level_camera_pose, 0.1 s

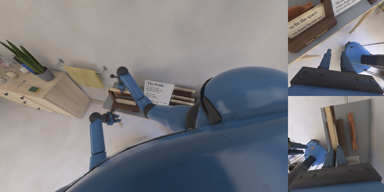R -186 678 483, -19 98 3, 18 0 98, 11. L -223 812 278, 46 85 27, 50 0 -86, 32. Base. Camera 963, 0 85 53, 100 0 0
R453670371481598503518500598011 L444703319546585527550500414032 B500500500

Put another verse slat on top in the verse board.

R454671371481598503518500598000
